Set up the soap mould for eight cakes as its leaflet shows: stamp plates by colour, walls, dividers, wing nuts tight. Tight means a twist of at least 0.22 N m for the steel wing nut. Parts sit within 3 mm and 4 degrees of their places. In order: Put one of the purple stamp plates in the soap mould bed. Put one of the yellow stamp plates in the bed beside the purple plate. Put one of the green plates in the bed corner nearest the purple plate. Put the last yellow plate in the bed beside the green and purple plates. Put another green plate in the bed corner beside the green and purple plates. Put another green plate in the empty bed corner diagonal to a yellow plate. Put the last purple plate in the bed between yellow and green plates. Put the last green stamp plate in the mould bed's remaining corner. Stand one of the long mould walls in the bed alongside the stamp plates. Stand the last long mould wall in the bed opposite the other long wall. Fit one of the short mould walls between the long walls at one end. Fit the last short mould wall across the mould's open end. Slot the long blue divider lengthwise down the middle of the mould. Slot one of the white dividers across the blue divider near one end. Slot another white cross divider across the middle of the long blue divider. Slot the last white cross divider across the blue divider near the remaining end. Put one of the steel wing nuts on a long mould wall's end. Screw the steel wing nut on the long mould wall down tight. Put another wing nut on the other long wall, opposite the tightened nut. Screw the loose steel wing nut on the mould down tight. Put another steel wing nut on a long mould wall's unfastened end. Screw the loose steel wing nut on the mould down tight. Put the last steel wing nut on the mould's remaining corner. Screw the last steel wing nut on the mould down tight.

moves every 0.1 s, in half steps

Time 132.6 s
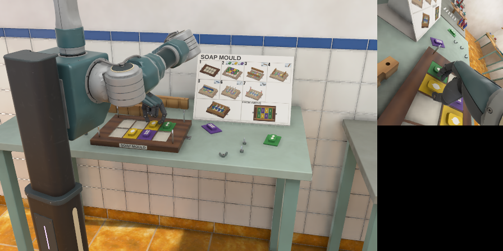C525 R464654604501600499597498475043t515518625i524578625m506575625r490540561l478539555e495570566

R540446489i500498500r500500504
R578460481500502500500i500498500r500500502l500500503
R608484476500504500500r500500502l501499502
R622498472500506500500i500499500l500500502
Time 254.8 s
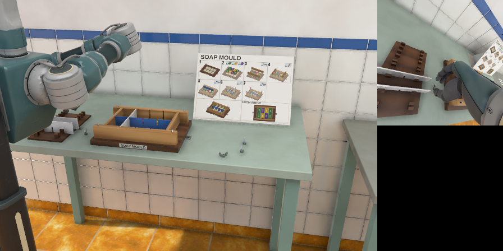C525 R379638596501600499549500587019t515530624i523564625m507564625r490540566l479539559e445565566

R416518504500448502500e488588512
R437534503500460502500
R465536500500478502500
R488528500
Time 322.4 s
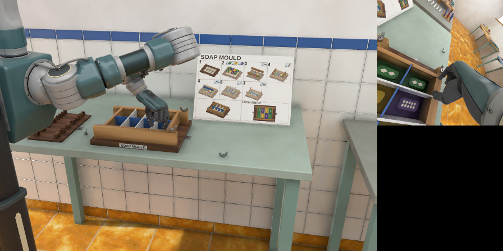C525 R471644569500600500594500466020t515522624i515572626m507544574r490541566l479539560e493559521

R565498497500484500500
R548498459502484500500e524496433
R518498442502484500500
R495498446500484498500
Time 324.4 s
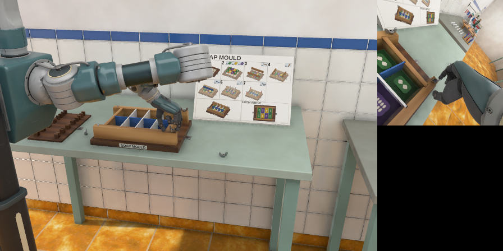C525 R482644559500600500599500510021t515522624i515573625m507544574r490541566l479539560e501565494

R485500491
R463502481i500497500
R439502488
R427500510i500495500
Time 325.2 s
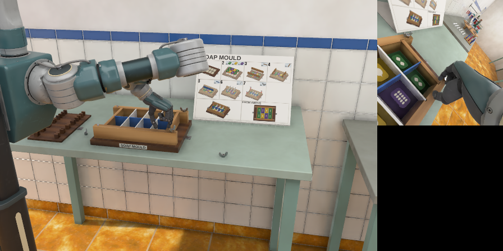C525 R476644567500600499599500510019t515522624i515570626m507544574r490541566l479539560e499565507

R550498466i500501500
R527498450
R496498453i500502500e505500460
R466500460i499502500
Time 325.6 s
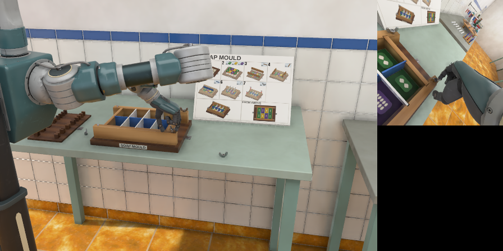C525 R480644558499600500599501510021t515523624i516573626m507544574r490541566l479539560e501565494

R442500482i499500499
R429500510
R452500543i500496499
R503500567
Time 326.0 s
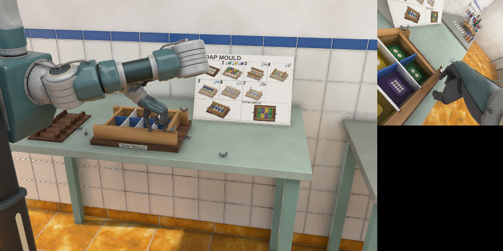C525 R470644562500600500599500510020t515523624i515572625m507544574r490541566l479539560e499565505

R544498550i500499500
R560498504
R550496466
R527498450
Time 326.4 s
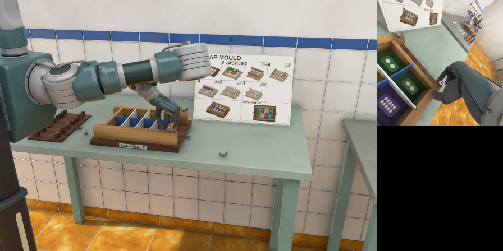C525 R481644563499600500599501510019t515522624i516569625m507544574r490541566l479539560e501565499

R496498453
R466500462i499502501e499498492
R442500484
R427500510i500497500
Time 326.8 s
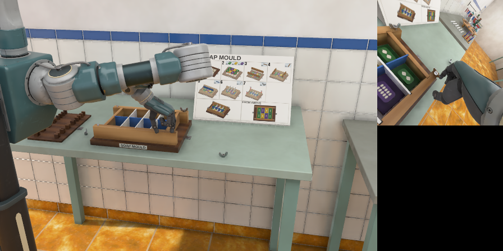C525 R474644557500600500599500510022t515522624i514576626m507544574r490541566l479539560e501565497

R451500540
R503500565i501496499
R544498552i500499500
R558498508
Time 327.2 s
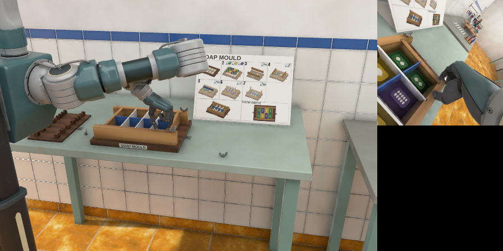C525 R476644567500600499599500510020t515522624i515571625m507544574r490541566l479539560e499565507

R546498478t500504500i500496500
R525498470i500494500
R510498477500504498500t500504500i500495500
R505500485500514498500t500504500i500495500
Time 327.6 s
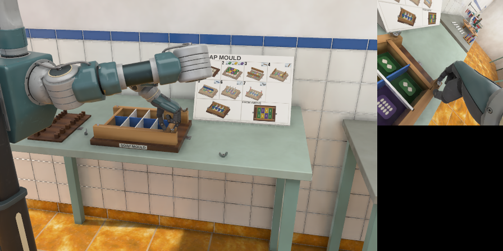C525 R482644563500600500600500508013t515527624i516566626m507544574r490541566l479539560e501566498

R502502488500526500500i499501500e498496512
R501502492498534500500t500504500
R501500494498542500500t500504499i499494498r500500499
R503500496498548500500t500506498i500491498m500500498r500500498l500500498
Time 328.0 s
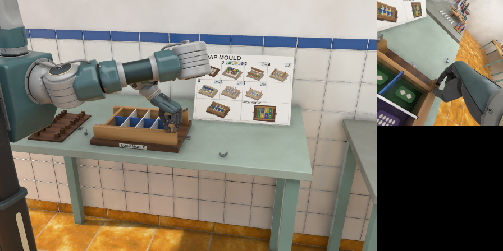C525 R483644563500600501599500483008t515530624i516563625m507544574r490541566l479539559e500565502

R503500496498554502500t500507498i500491498m500500497r500500497
R500500498500556502500t502508498i501492498m500500497r500500497l501500497
R498500498500558500500t502505499i500496499m500500497r500500497l501501498
R496498497498560500500
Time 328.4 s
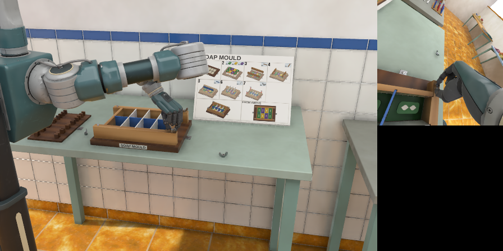C525 R484644562500600501584500446005t512530624i517558624m507544570r490541562l479540556e499567508

R496498497498560500500i500496499
R496500497498560502500t505507499i500495499l500500499e495504519
R494500497500558502500t506508498i500495498m500500498r499501498e492496521
R494500497500558500500t506510498i500494498m500500497l500500498e493490517
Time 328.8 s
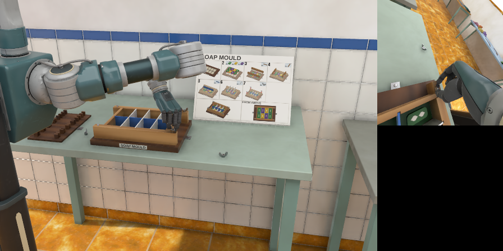C525 R484644562500600500555501417005t509530623i517558624m507544568r490541561l479540555e497567513

R494500497500552500500t506508499i499496499m500500497r500500497l500501498
R494498497498538502500t507506499i499498499m500500497r500501497l500501498
R492500497500526502500t508504500i499499499r500501498
R492500497500520500500i499501500m500500501r500501500
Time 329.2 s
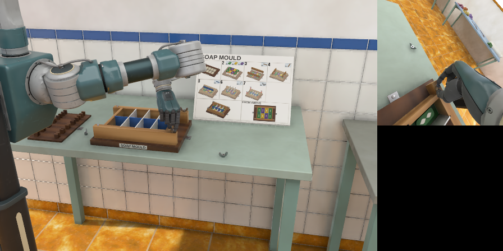C525 R485645562500600501533500406005t506531623i518558624m507544565r490542558l478541553e497567515

R492498497500520502500t509503500i498501500r500500502l501499501
R492498497498522502500m500500503r500499503l501499502
R492500497500522502500i498499500m500500503
R492500497500520500500t510503501i498502501r500499502l500500502
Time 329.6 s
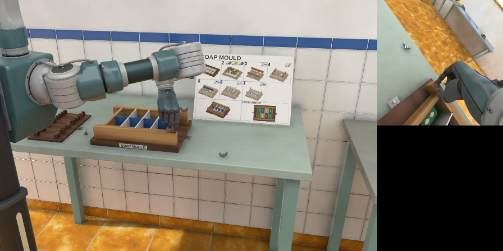C525 R485644562500600501520500402006t505530623i517558625m507544569r490541561l479540555e497568515

R496498499500494500500i498501500
hold
Rt510504500
Ri499498500
Ri499501500
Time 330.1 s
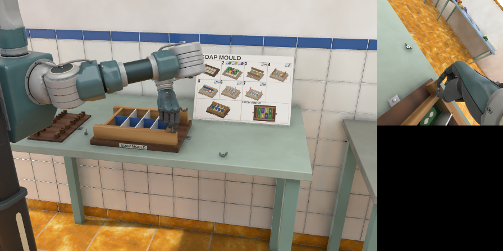C525 R485644563500600500525500403006t507530624i517559625m507544569r490541562l479540556e497568515

R496498497500494500500t508503500m500500501
R496500497500472500500i499502500r500500501l500500501
R496500497498454498500t508502500m500500502
R496498497498446498500t507502500r500500502
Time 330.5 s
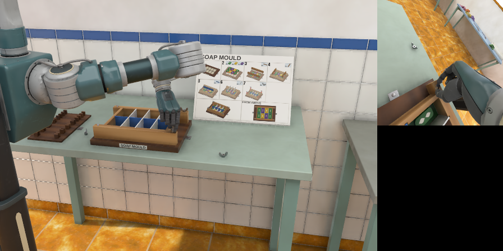C525 R484644562500600501542500409007t510530624i516559625m507544570r490541563l478540557e497567514

R498494498500452500500l501499501
R498484498500472500500t504502500i499502500m500500502
R492468501t502501500i499503500r500500502l500500502
R476448508500496498500m499500502l500500502e490460509
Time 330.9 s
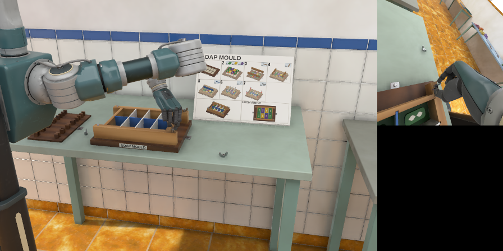C525 R484641562500600500562500421008t514530624i515562625m507544573r490540564l479539558e497565512

R448446518500490498500m499500502r500500502e479446529
R412466528498480498500e465458561
R385490533496474497500e451464585
R376498538496472497500e439468595
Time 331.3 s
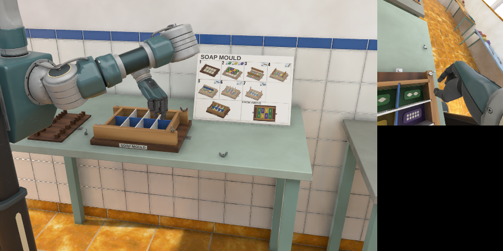C525 R469634567502600500571498430008t514530624i515563625m506544574r490540566l479539559e490556524

R376500536496472497500e433482594
R376500536498472500500e422478590
R378500536498472500500e410474586
R378498536498472498500e409486580
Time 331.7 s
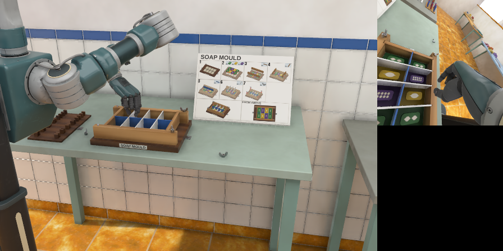C525 R443634576504600498584496446008t514530624i515563625m506544575r490540566l479539559e473550544

R376498536498470498500e408500574
R379500534498470498500
R378502536498472498500
R378506536500472498500e415548557
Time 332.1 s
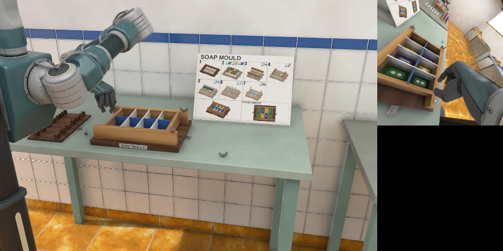C525 R418634584507600497593493465008t514530624i515563625m506544575r490540566l479539559e453551559

R385520533500472498500e432596553
R398548529500476498500e437624546
R419572523500482498500e440614532
R449582514500488498500
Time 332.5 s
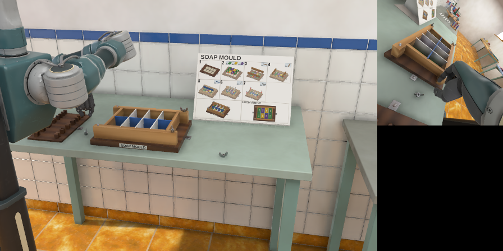C525 R396643590509600498598491482008t514530624i515563625m506544575r490540566l479539559e438572568

R477576506
R494556501502498500500e496564499
R500534498e509556495
R502516498e505530497
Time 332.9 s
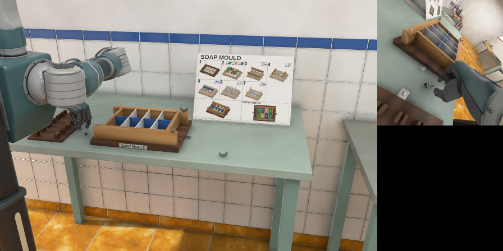C525 R393655591509600498598491484008t514530624i515563625m506544575r490540566l479539559e435585569

hold
hold
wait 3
R500500498
R503500496
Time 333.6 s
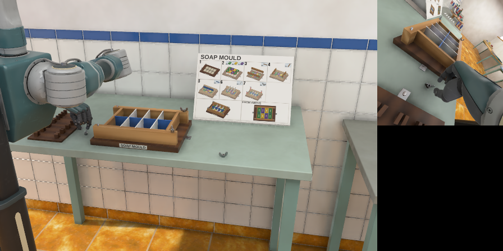C525 R393656591509600499598491484008t514530624i515563625m506544575r490540566l479539559e435586569

hold
hold
hold
R496512501500498500500
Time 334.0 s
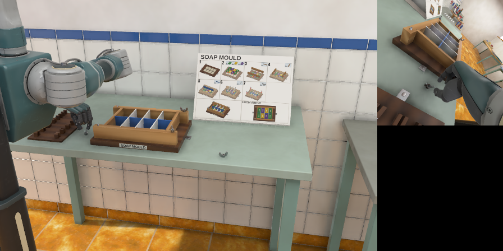C525 R394656591509600499598491484008t514530624i515563625m506544575r490540566l479539559e436586569

R493524503500496500500e494522499
R494528501e494534497
R498524500t501502500i500499500e501526496
R500514498t500504500i500497500e500512498
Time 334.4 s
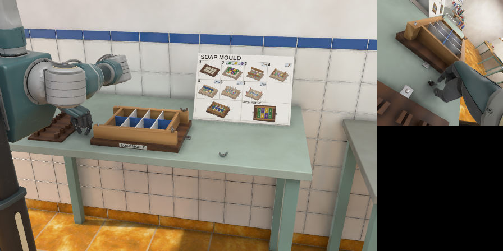C525 R393661592509600499599491486008t515530624i515563625m506544575r490540566l479539559e435591568

R500506498e502506498
Rt500504500i500497500
Rt500503500i500497500
Rt500503500i500497500
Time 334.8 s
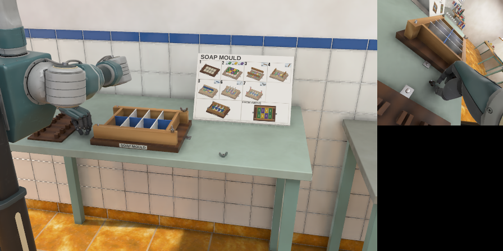C525 R393662592509600499599491486001t515535624i516560625m506544574r490540566l479539559e435591568

Rt500503500i500497500
Rt500503500i500496500
Rt500504500
Ri500496500
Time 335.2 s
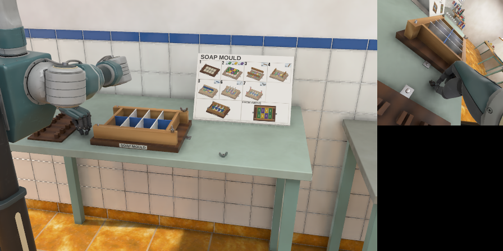C525 R393662592509600499599491486000t515538624i516556625m506544574r490540566l479539559e435591568

hold
Rt501508497i501491497m500500499r500500499l500500499
Rt502517493i503483492m501500497r500500497l500500497
Rt503524489i505477488l501500497
